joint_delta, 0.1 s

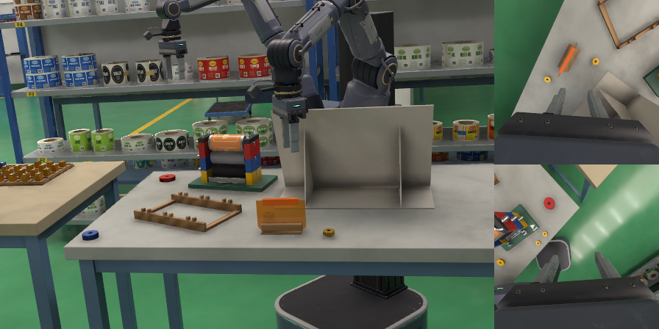R joints 34 13 24 90 -26 76 -4, 428 -374 322, 0 0 -100, 0 -100 0, 70. L joints 5 44 -17 65 -8 68 -36, 574 369 206, 0 -1 -100, -37 -93 1, 42. Torso joints 595. Base. Camera 1567 1494 565, -58 -77 -26, -78 62 -8

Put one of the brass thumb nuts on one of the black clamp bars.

L566534496428514515475500 B500500500
